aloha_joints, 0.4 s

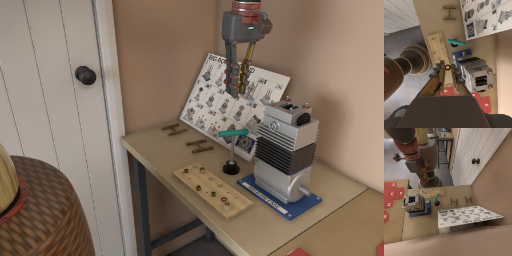R joints 15 15 24 87 5 53 -80, 614 -137 307, 3 6 -100, 88 -47 0, 16. Torso joints 265. Base. Camera -58 -507 562, 71 54 -44, 61 -79 0
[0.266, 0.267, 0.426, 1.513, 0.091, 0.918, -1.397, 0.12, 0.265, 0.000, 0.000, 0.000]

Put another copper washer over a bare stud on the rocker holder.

[0.361, 0.443, 0.369, 1.313, 0.114, 1.016, -1.681, 0.11, 0.265, 0.000, 0.000, 0.000]
